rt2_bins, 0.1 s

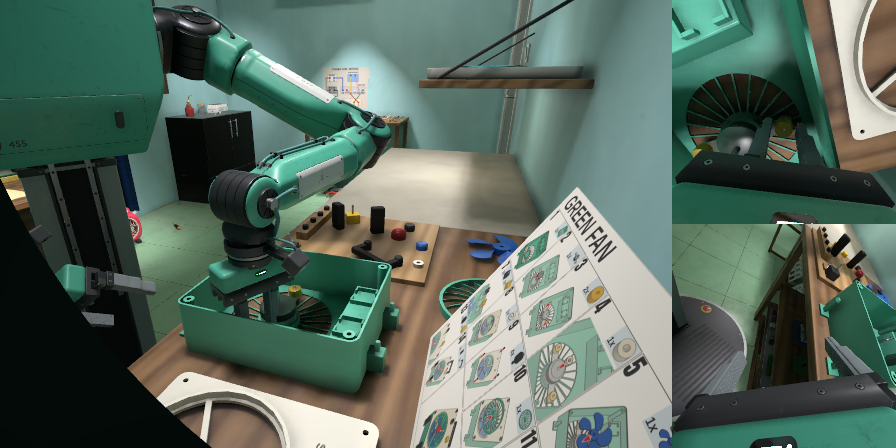R 268 -3 792, -13 81 -57, 60 52 61, 110. L 475 133 793, 0 0 -100, 0 -100 0, 33. Base. Camera 913 -83 1153, -71 60 -37, 65 76 -1

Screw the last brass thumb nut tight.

0 128 128 128 128 128 128 0 128 128 129 128 128 168 179 128 128 128
